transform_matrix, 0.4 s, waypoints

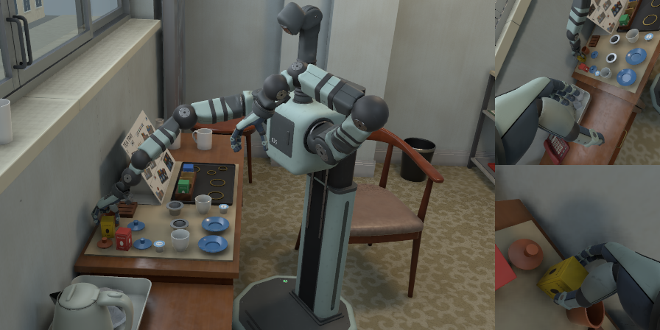R 663 -299 688, 0 0 -100, 92 -40 0, 57, tips 12 5 105, 20 74 106, 5 74 105, -8 34 55. L 333 158 1108, -12 13 -98, -64 75 18, 70, tips 13 2 105, 17 -81 105, 3 -81 105, -11 -81 102. Base. Camera 1013 1326 1678, -45 -79 -42, -88 48 4
right matrix: 0.397 0.918 -0.004 0.663 0.918 -0.397 0.002 -0.299 0.000 -0.004 -1.000 0.688; gripper: 0.057; thumb: 0.012 0.005 0.105; index: 0.020 0.074 0.106; middle: 0.005 0.074 0.105; ring: -0.008 0.034 0.055
left matrix: -0.762 -0.637 -0.117 0.333 -0.647 0.751 0.131 0.158 0.005 0.175 -0.985 1.108; gripper: 0.070; thumb: 0.013 0.002 0.105; index: 0.017 -0.081 0.105; middle: 0.003 -0.081 0.105; ring: -0.011 -0.081 0.102
base: 0.000 0.000 0.000

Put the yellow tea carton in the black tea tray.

right matrix: 0.397 0.918 -0.003 0.663 0.918 -0.397 0.001 -0.299 0.000 -0.003 -1.000 0.687; gripper: 0.043; thumb: 0.012 0.013 0.105; index: 0.020 0.066 0.106; middle: 0.005 0.064 0.105
left matrix: -0.762 -0.637 -0.117 0.333 -0.647 0.751 0.130 0.158 0.005 0.175 -0.985 1.108; gripper: 0.071; thumb: 0.012 0.003 0.105; middle: 0.004 -0.081 0.105; ring: -0.010 -0.081 0.102
